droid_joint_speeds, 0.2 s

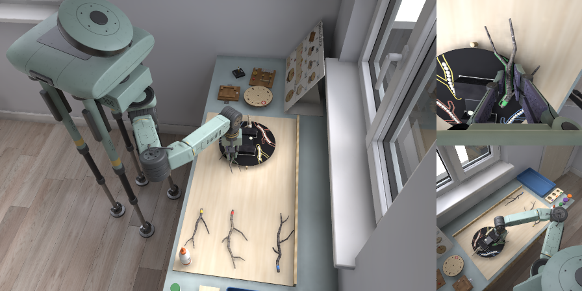R joints 48 106 -88 127 -76 82 139, 590 107 45, 0 0 -100, -87 -49 0, 18. Torso joints 573. Base. Camera 1064 -716 1338, -34 51 -79, 87 50 -5

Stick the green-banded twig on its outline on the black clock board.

[0.02, 0.05, 0.10, -0.02, 0.10, 0.05, -0.02, 0.84, 0.000, 0.000, 0.000, 0.00]
